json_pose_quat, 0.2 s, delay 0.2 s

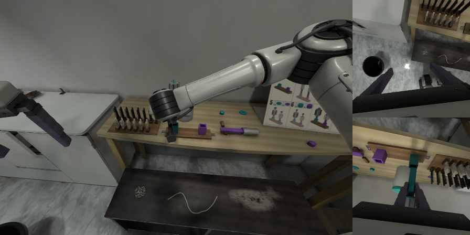R 582 -120 145, 75 -26 -61, 32 95 0, 23. L 433 280 205, 15 0 -99, 0 -100 0, 128. Base. Head -14 38. Camera 153 -21 453, 76 -19 -62, -25 -97 0
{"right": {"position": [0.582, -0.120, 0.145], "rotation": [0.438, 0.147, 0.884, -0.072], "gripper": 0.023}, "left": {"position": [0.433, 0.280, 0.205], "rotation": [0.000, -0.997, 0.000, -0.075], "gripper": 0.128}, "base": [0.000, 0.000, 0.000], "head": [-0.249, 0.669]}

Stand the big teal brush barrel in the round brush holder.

{"right": {"position": [0.582, -0.123, 0.136], "gripper": 0.000}}
